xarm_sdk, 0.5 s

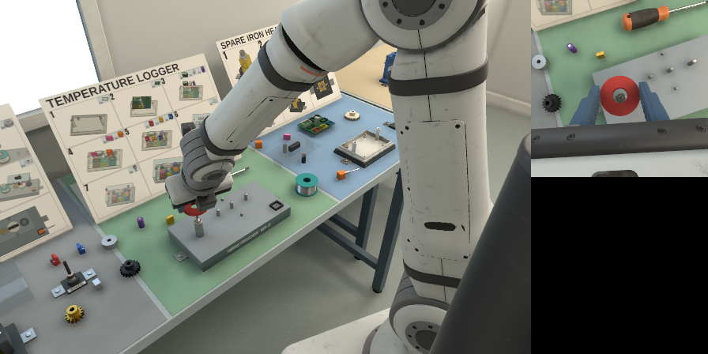R 464 251 121, 54 7 -84, 12 -99 0, 49. Camera -158 328 644, 75 -28 -60, -36 -93 -1
arm.set_servo_cartesian([464.4, 250.9, 121.1, -179.9, -33.1, 7.0])
arm.set_gripper_position(380)

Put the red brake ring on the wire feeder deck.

arm.set_servo_cartesian([461.7, 251.5, 98.0, -180.4, -32.9, 7.2])
arm.set_gripper_position(303)
